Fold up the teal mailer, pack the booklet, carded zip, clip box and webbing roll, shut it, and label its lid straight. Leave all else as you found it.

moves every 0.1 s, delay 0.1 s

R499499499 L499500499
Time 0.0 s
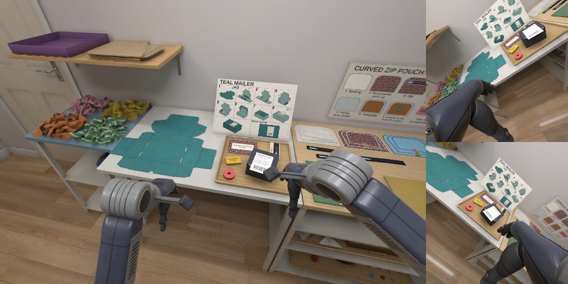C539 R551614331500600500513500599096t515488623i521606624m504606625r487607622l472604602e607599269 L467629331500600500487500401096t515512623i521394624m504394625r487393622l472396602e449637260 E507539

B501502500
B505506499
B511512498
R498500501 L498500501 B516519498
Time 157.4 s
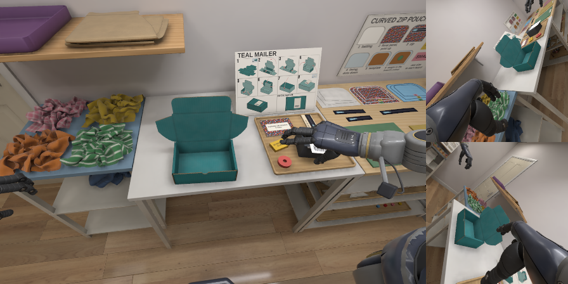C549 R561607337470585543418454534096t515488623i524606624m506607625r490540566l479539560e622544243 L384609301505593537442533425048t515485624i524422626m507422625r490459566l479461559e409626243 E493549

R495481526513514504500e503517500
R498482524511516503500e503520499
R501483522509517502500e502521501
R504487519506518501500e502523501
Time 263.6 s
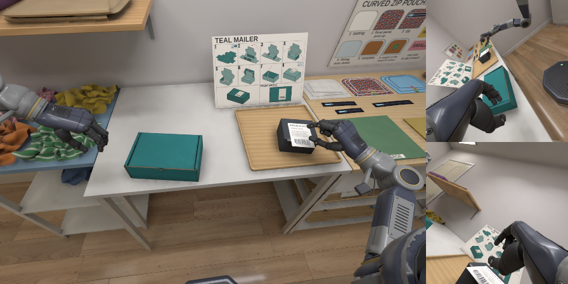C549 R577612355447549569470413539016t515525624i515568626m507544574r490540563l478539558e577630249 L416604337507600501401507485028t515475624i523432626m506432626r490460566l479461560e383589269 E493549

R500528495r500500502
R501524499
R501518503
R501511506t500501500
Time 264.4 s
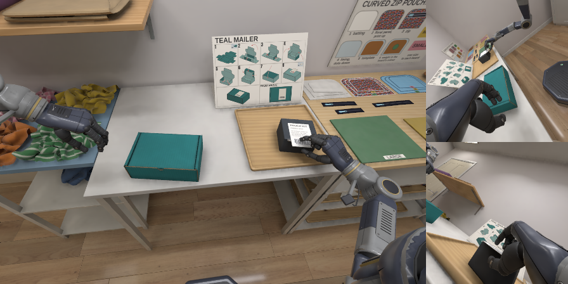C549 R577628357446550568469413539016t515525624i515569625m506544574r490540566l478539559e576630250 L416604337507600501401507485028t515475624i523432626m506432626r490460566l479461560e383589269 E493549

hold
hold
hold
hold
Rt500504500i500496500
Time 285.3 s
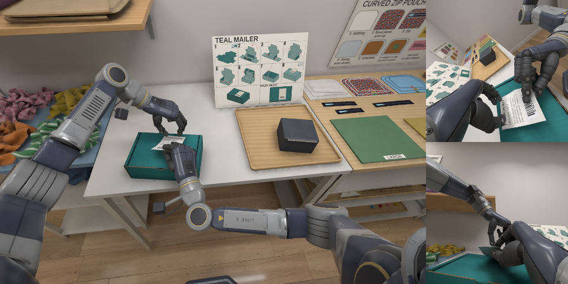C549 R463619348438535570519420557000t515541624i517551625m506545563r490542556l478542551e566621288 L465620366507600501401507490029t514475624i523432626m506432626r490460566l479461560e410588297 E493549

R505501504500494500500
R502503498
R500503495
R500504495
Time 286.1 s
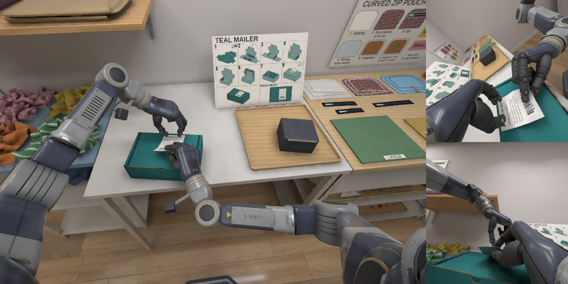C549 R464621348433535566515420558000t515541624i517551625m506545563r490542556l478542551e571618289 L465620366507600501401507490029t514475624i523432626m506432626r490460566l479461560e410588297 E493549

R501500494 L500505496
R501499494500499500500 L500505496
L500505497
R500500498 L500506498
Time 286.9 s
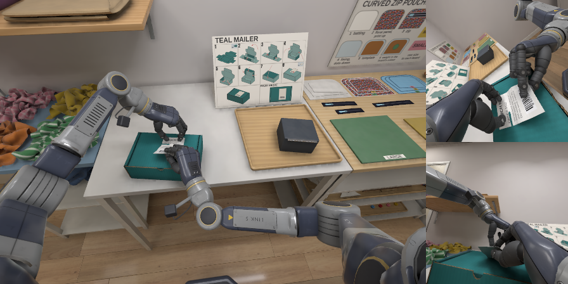C549 R464621346432535565514420558000t515541624i517551625m506545563r490542556l478542551e572618289 L465625365507600501401507490028t515475624i523432626m506432626r490460566l479461560e410591295 E493549

Lt501500500
L500507499
hold
hold
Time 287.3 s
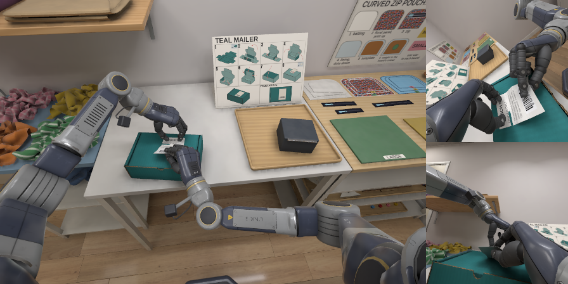C549 R464621346432535565514420558000t515541624i517551625m506545563r490542556l478542551e572618289 L465626366506600501401506490028t515475624i523432626m506431626r490460566l479461560e410590296 E493549

Rt502510497i502490497 Lt500500501
Rt501503499i501497499 Lm500500499
Rt500499500i500501500
Rt500498500i499502500
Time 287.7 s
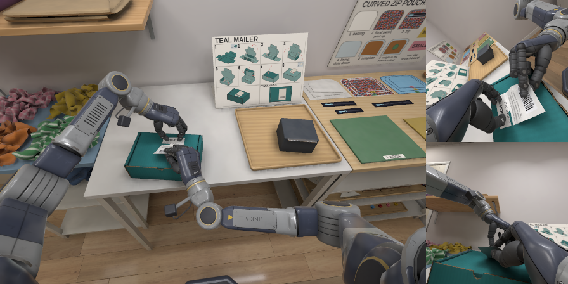C549 R464621346432535565514420558000t515540624i517552626m506545563r490542556l478542551e572618289 L465625366506600501401506490028t515474624i523432626m506432625r490460566l479461560e410590296 E493549

Rt500497500i499503500
Rt500496500i499504500
Rt500488500i498512500m500499505r500500503l501499504
Rt501488500i499510500m500499504r500499504l500499503
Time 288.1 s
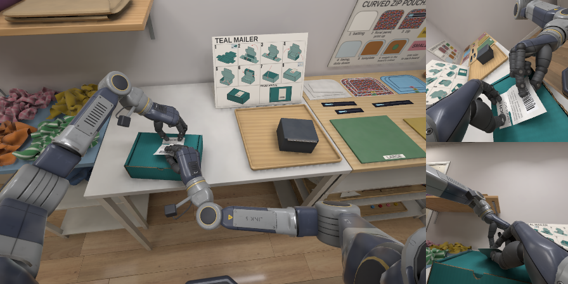C549 R464621346432535565514420558000t514536624i516555625m506545563r490542556l478542551e572618289 L465625366506600501401506490028t515474624i523432626m506432625r490460566l479461560e410590296 E493549

Rt501489499m500499507r500498507l501498506 Lt500501501
Rt502493499i500503500m500500504r500499504l500500503
Rm500501504r500500504l500500503
Rt503499500m500500502r500500502l500500502
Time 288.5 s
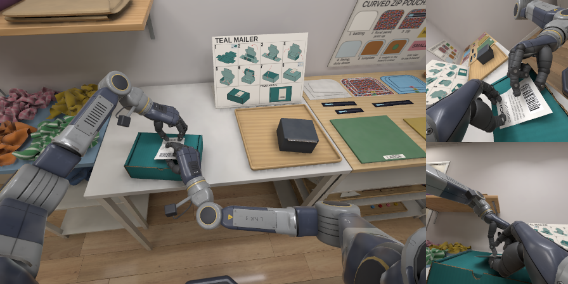C549 R464621346433535565514420558015t513524624i515565625m507544570r490541562l478540556e572618289 L465625366506600501401506490028t516474625i523432626m506432625r490460566l479461560e410590296 E493549

Rm500500502r500500502
Rt503502501m500500502r500500502 Lt499501500
Rt503502501l501500501
Rt503503501m500500502r500499501 Lm500500501
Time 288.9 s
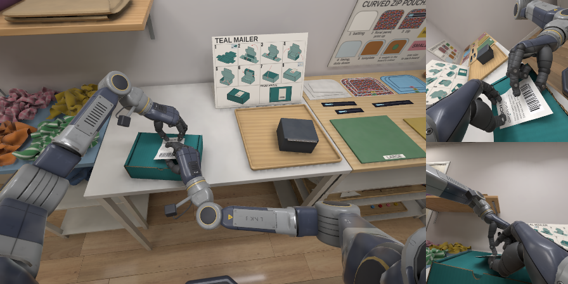C549 R464621346433535565514420558015t515524624i515565625m507544573r490541565l478540558e572618289 L465625366506600501401506490028t516474625i523432626m506432625r490460566l479461560e410590296 E493549

hold
Rt502502500l500499501 Lt499501500
R500500498
R500500493t501501500
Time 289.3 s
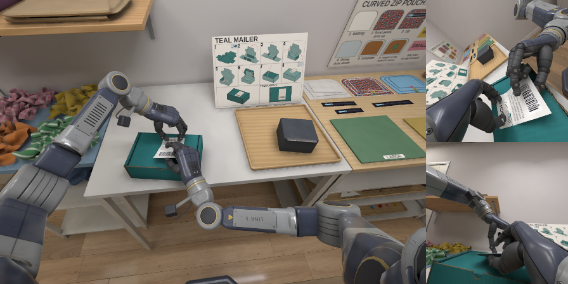C549 R464621346432535565514420558012t516528624i515565625m507544574r490540566l479539559e572618289 L465625366506600501401506490028t515475624i523432626m506432625r490460566l479461560e410590296 E493549

R499500487t501500500 Lt498501500
R500501485t499501500
R503498484t498501500
R513490481
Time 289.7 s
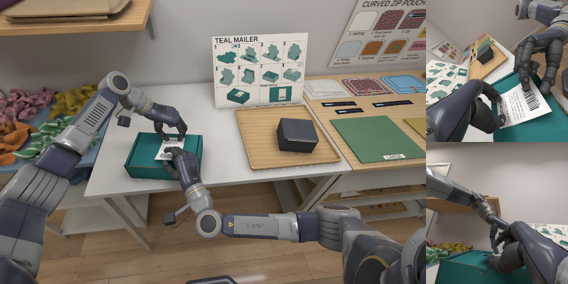C549 R464621340432535565514420558011t516528624i515565625m507544574r490540566l479539560e572620287 L465625366506600501401506490028t515475624i523432626m506432626r490460566l479461560e410590296 E493549

R525482480
R536480487e536481500 Lt498501501
R542480495
R546481500
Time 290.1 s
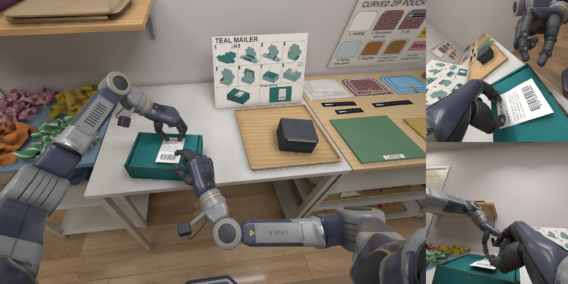C549 R476614333432535565514420558010t515529624i515565625m507544574r490540566l479539560e582616285 L465626366506600501401506490028t515475624i523432626m506432626r490460566l479461560e410590296 E493549

R547481501
R547480501
R543482501 Lt499501501
R525490501
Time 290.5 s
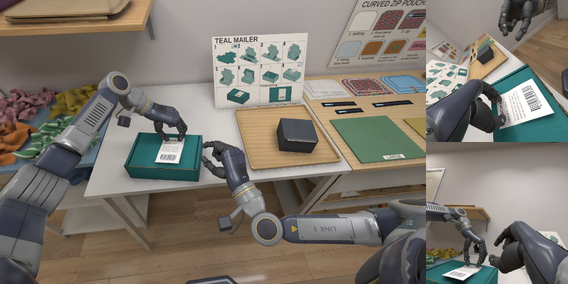C549 R497605333432535565514420558010t515529624i515565625m507544574r490540566l479539560e602601282 L465626366506600501401506490028t515475624i523432626m506432626r490460566l479461560e409590296 E493549

hold
Lt499501500
R499500500
L500508498
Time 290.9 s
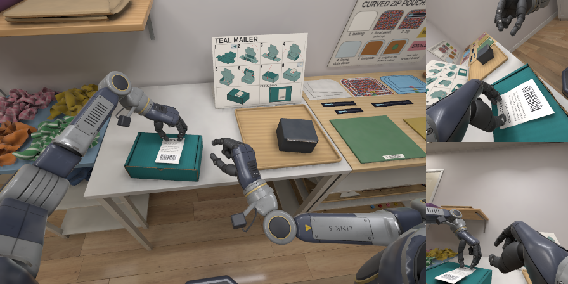C549 R501604333432535565514420558010t515529624i515565625m507544574r490540566l479539560e608595279 L465625366506600501401506490028t515475625i523432626m506432626r490460566l479461560e410590296 E493549

L500507495
L499507492
L498507491
L498507490
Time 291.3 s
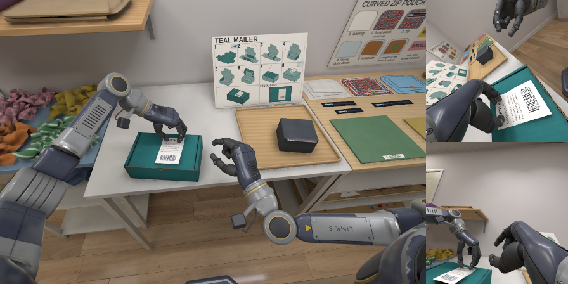C549 R501604333432535565514420558010t515529624i515565625m507544574r490540566l479539560e608595279 L465626364506600501401506490027t510474624i523432626m506432626r490460566l479461560e408591295 E493549

L499507488499499499500t506503501
L499507487t508503502
L498506487t510504502
L498506488t511504502
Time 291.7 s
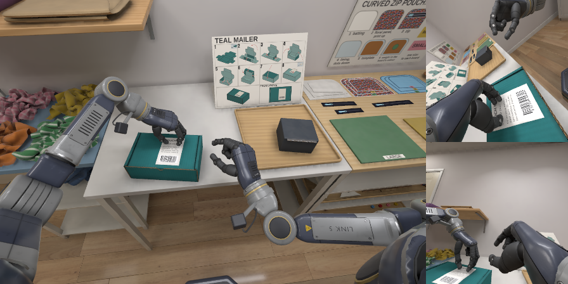C549 R501604333432535565514420558010t515529624i515565625m507544574r490540566l479539560e608595279 L464626360506600502401507489026t509472624i523432626m506432626r490460566l479461560e406594292 E493549

Lt510505501
Lt510505501
Lt510506501
hold
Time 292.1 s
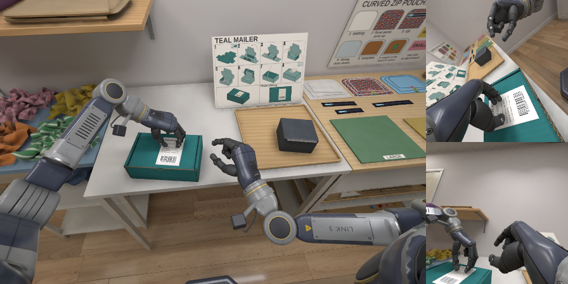C549 R501604333432535565514420558010t515529624i515565625m507544574r490540566l479539560e608595279 L464626358506600502401507490027t514473624i523432626m506432626r490460566l479461560e405595290 E493549

L499506495
L499506489t506505501
L498506484t505505501
L498506481e492508488
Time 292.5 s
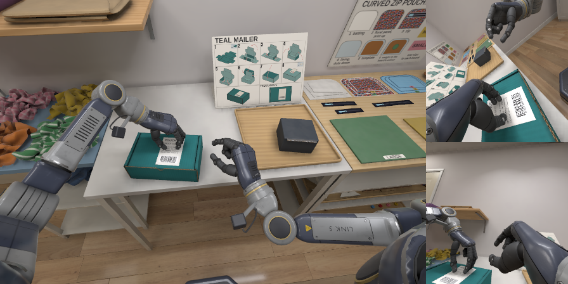C549 R501604333432535565514420558010t515529624i515565625m507544574r490540566l479539560e608595279 L464626356506600501401507489028t518474624i523432626m506432626r490460566l479461560e404596289 E493549

L498506481t503505501
L498506481
L498505482t502505501
L498505482
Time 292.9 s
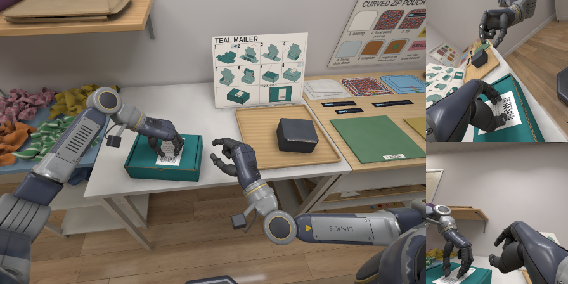C549 R501604333432535565514420558010t515529624i515565625m507544574r490540566l479539560e608595279 L463626349507600501401507489028t517475625i523432626m506432626r490460566l479461560e401599284 E493549

L498505483t501505501
L498505489
L499505495
hold
